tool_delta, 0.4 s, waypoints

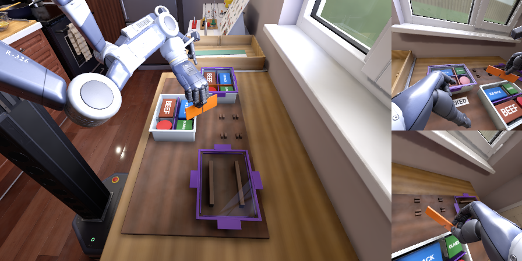R -6 377 505, 1 100 0, 70 -1 -72, 0, tips 16 41 123, 21 56 123, 4 54 120, -10 40 66, -22 39 60. L -59 369 797, -4 70 -71, -100 -1 5, 63, tips 15 8 124, 15 -97 126, 6 -43 74, -10 -40 66, -21 -39 59. Base. Camera 513, -2 71 70, 100 3 0

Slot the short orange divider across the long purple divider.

R464456501500499550500t501510496i500495498m500496498r500500500l500500500 L500500500500500500501t500500500i500496499m500500500r500500500l500500500 B500500500
